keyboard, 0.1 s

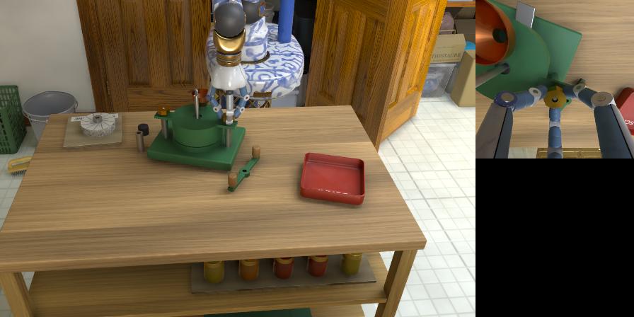R -12 637 1057, 0 100 0, 90 0 -43, 26, tips 0 -20 146, 18 11 146, -18 11 146. Base. Camera 761, 1 59 81, 100 -2 0

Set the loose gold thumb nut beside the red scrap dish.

> w1 q13 x15
